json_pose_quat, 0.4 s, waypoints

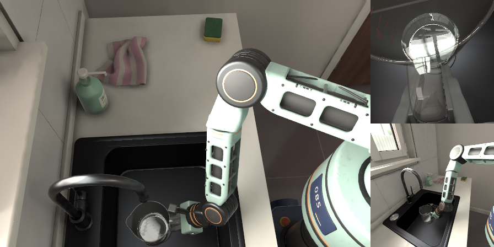R 565 -13 703, 60 0 -80, 0 -100 0, 22. Camera 543 219 1809, -4 -47 -88, -100 6 1
{"arm": {"position": [0.565, -0.013, 0.703], "rotation": [0.000, -0.949, 0.002, -0.316], "gripper": 0.022}}

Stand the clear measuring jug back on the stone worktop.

{"arm": {"position": [0.565, -0.013, 0.716], "gripper": 0.000}}
